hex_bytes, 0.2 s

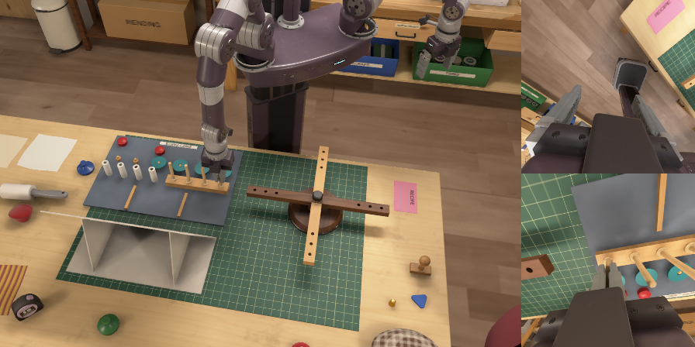R -141 1235 968, 0 100 1, -98 0 18, 9. L 551 998 1222, 0 100 0, -91 0 -42, 94. Base. Camera 1311, -1 78 62, 100 1 0

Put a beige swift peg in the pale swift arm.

7FE80079B800800800FFF800800800800800800000800800800
